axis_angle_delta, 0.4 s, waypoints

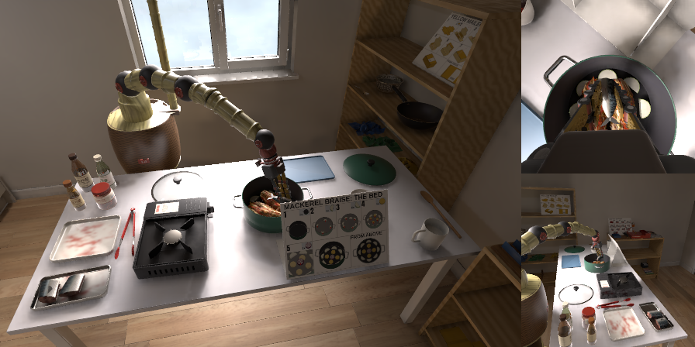R 702 667 130, 27 26 -93, 68 -73 0, 26. Base. Camera 1598 398 1022, -76 14 -63, 19 98 -1

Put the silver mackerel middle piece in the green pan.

position: -0.1 0.0 -4.3; rotation: 0.70 -0.72 0.03 0.2; gripper: 2.5
base: 0.0 -0.1 0.0
